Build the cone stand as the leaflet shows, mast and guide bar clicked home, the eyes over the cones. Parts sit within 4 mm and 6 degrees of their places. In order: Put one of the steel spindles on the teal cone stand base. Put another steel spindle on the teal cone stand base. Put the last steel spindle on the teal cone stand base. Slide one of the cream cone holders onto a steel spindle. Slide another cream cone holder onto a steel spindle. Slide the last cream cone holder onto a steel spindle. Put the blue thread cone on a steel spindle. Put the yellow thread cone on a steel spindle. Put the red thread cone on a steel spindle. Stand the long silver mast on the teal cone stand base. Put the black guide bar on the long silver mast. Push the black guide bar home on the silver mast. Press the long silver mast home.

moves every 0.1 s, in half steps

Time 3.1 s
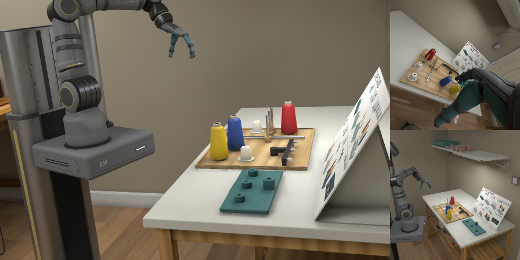C515 R486540662500600500578500438080t513490603i518589604m503590605e399494630

R501498497
R501494497
R501480497e500482500
R500462496e500464500
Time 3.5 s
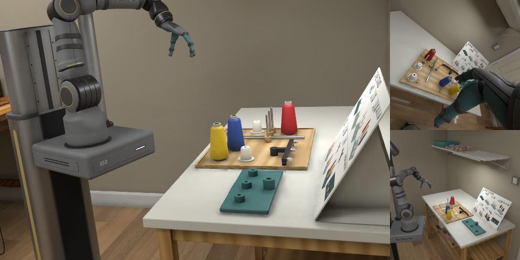C515 R486538662500600500578500438080t513490603i518589604m503590605e400494630

R498444496e500450500
R498438496e500446500
R501438497e500446500
R501446497e500446500
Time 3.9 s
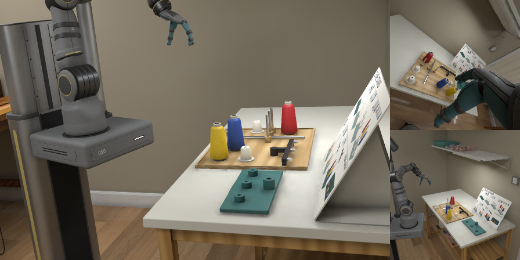C515 R486528661500600500578500438080t513490603i518589604m503590605e399485630

R501462497e500450500
hold
hold
hold
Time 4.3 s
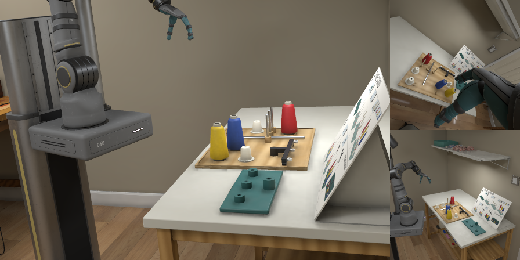C515 R486525662500600500578500438080t513490603i518589604m503590605e399479630

hold
hold
B506504501
B516512504
B529522507
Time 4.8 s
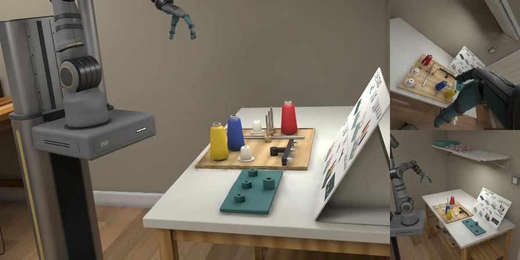C515 R488524662500600500579499438080t513490603i518589604m503590605e403479629

B539530510
B546535511
B548536512
B546535511
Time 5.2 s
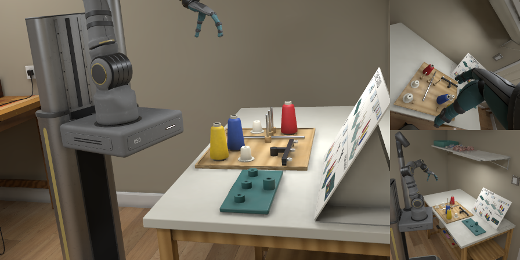C515 R513525665500600500581500441080t513490603i518589604m503590605e425479629

B541531510
B532524508
B521515506
hold
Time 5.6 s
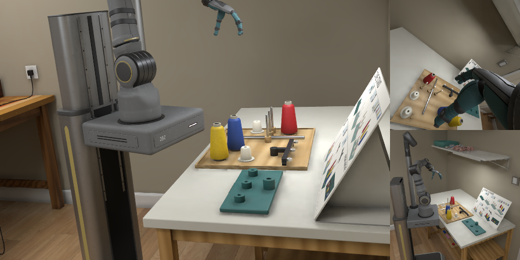C515 R528525667500600500582500443080t513490603i518589604m503590605e442479630

hold
hold
hold
hold
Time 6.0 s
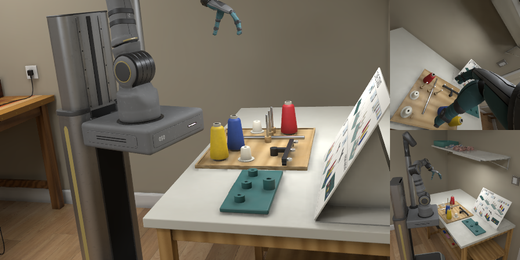C515 R527525667500600500582500443080t513490603i518589604m503590605e442479630

hold
hold
hold
hold
Ri501500500m501500500
Ri502500500
Rm502500500
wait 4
R503490492t500503501i500494501m500497500
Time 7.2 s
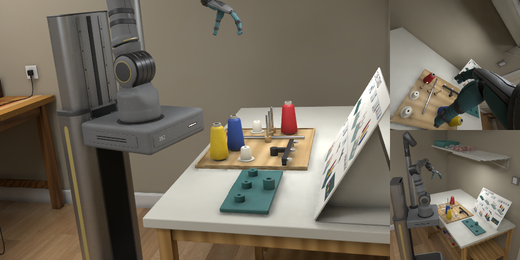C515 R527525667500600500582500443080t513490603i520589604m505590605e443479630

R508484485t500508501i500488501m500491500
R523484466500492500500t500511501i500486501m500488500
R540496445499484498500t500512500i500488500m500488500
R552520425498474496500t500511500i500489500m500488500
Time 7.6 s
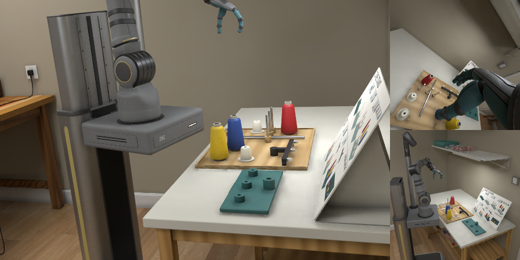C515 R530523663500600500584500446064t513500605i520575606m505578605e442479629

R558546415497466495500t500511500i500489500m500488500
R558570415497464495500t500513500i500489500m500488500
R556586419499464494500t500512500i500489500m500488500
R550598426500468496500t500511500i500494500m500492500
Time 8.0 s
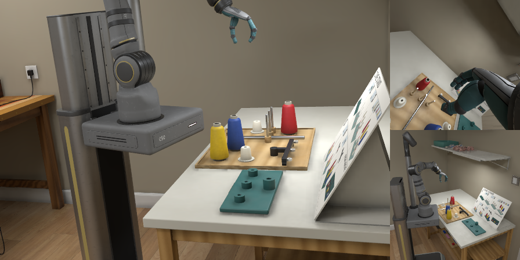C515 R540533649503600499593497463037t513514605i520562606m505564605e441478626

R545606433500470496500t500503500i500496500m500495500
R540612442498474496500t500503500m500496500
R536616446498478496500t500503499i500497499m500497499
R531620454498484496500t501516496i499491498m500492497
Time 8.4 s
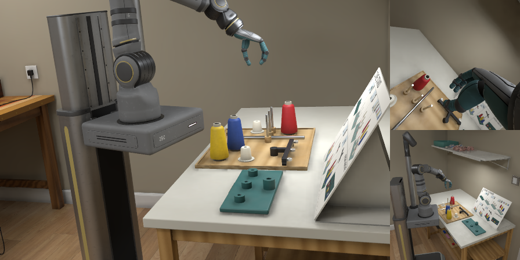C515 R547551639505600498598495478026t513519605i520558605m505558605e448477623

R526622458501486497500t500502500i500499500m500499500
R522622467t501511498i500495499m500495499
R517618476502492499500t499494502i501505501m500503502
R513604485
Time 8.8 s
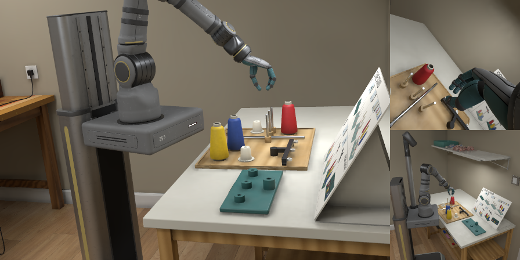C515 R551572633505600499599495484013t513528603i520553605m505554604e464478613

R509586491
R504562496m500502500
R503540496501500497500
R501520497
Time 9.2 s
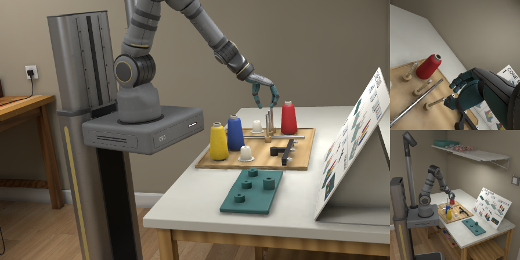C515 R552583632506600499599494486023t512522605i520557605m505557605e476482606

R501508497
hold
hold
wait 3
R500498496
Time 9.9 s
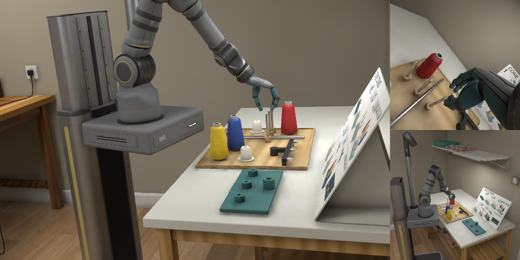C515 R552585632507600499599493485024t512521605i520557605m505558605e477483606

hold
hold
hold
hold
R498506496t501502500i500498500m500498500
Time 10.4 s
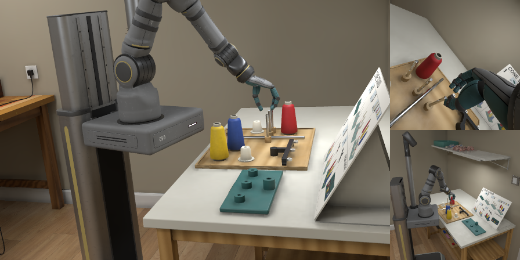C515 R552585632507600499599493485023t512521605i520557605m505558605e476483606

R496514497t501513497i499494499m500495499
R496528497t500504500i500498500m500498500
R497536499t501508498i499496499m500497499
R500536500t502518493i499490497m499491496
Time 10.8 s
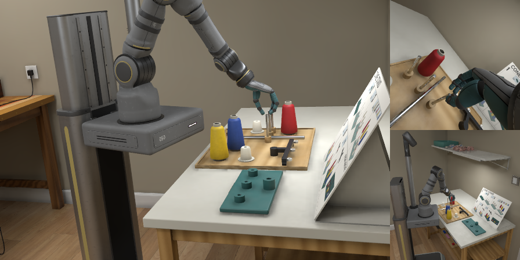C515 R552590631507600499599493485012t513529604i520553605m505554604e480484604

R500528500t500497500i500499500m500499500
R499516498t499493502i501502501
Rt499487504i501506502m501504503
Rt499493502i500503501
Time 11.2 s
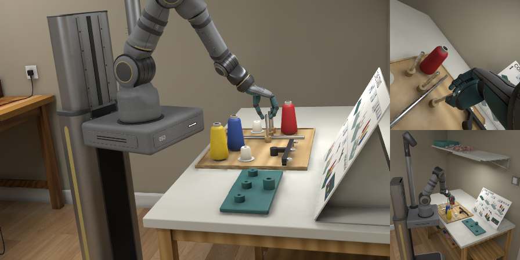C515 R552593631507600499599493486015t513526604i520553605m505554605e483487602

Rt500498500i500501500
hold
hold
Rm500499499
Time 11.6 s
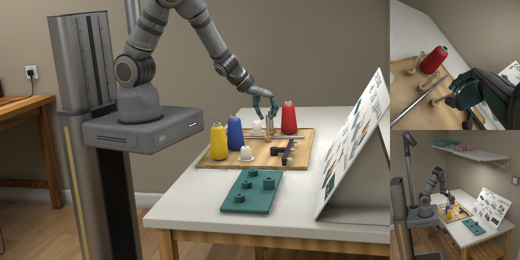C515 R552593631507600499599493485016t513525604i520554605m506554606e483487602

hold
hold
hold
hold
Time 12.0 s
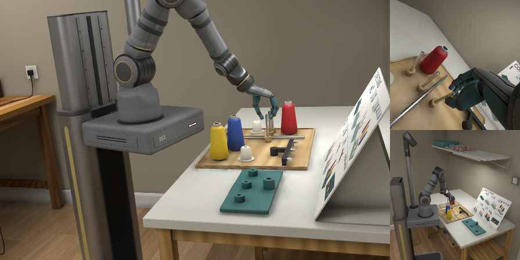C515 R552593631507600499599493485016t513525604i520554605m506553605e483487602

hold
hold
Rt500503500i500496500m500496500
Rt500504500
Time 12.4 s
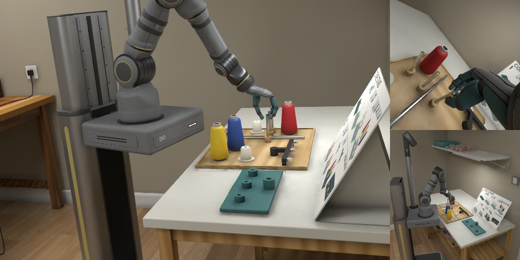C515 R552593631507600499599493485015t513525604i520553605m506553605e483487602

Ri500495500m500495500
Rt500503500i500495500m500495500
Rt500503500i500495500m500495500
Rt500503500i500495500m500495500
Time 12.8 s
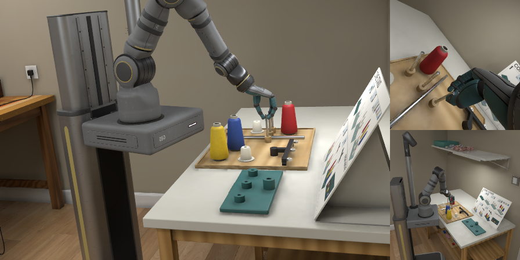C515 R552593631507600499599493485005t513530604i520547605m506547605e483487602

Rt500503500i500495500m500495500
Rt500501500i500499500m499499500
Rt500504499i499499499m499499499
hold
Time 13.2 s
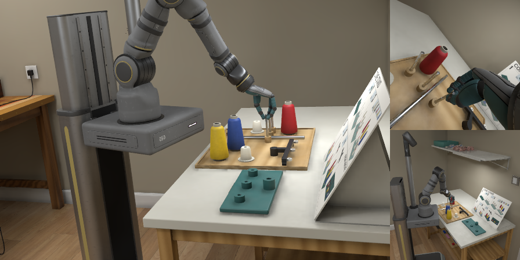C515 R552593631507600499599493485001t513531604i520545605m505545605e483487602

Rt500505499i499498499m500497499
Ri500497499
R501494497
R501486497
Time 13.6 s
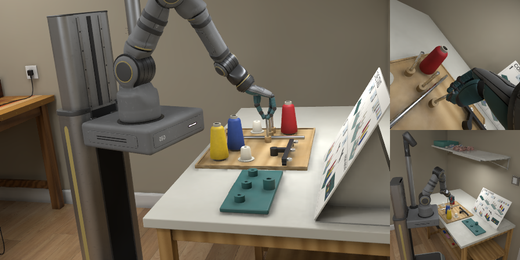C515 R552592631507600499599493485000t513531604i520544605m505544606e483487602

R501474497
R499464498
R498456487
R498452465
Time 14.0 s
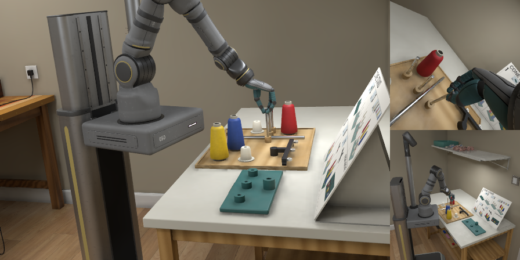C515 R552587630507600499599493485000t513532605i520544605m505544606e478484604

R495450436500504500500
R491450402501508502500
R487452379500514500500
R483456366500520500500
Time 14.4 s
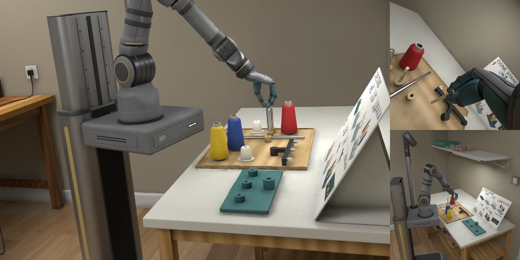C515 R551579617506600499598494482000t513532605i520544605m505544606e467479608

R478464361500524500500t500505499
R475470359500526500500t500505498m500497498
R472476358500526500500t500506498i499497499
R469480357498528501500e485498496
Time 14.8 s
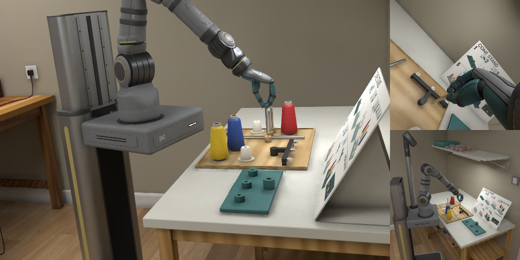C515 R546574591506600498594493466000t513532604i520544605m506544605e460477611

R466484359498528501500
R462488356498530501500
R458490353500530500500
R456496357500528500500
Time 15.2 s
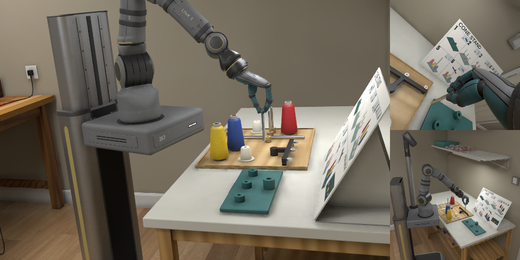C515 R540572568506600497587493451000t513532604i520544605m506544605e459478608

R453502360500528500500
R450506362500528500500
R448512363500528500500
R444518365498528501500
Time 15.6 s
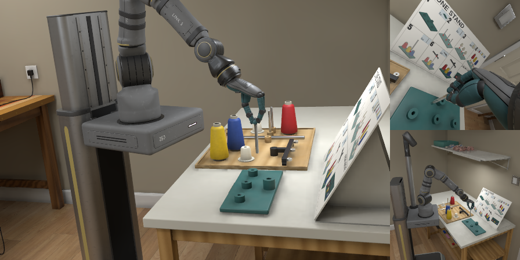C515 R533573547505600496579494439000t513532604i520544605m506544605e459479599

R443524367498526501500
R441530373498522501500
R442536379498518501500
R447538397500512500500
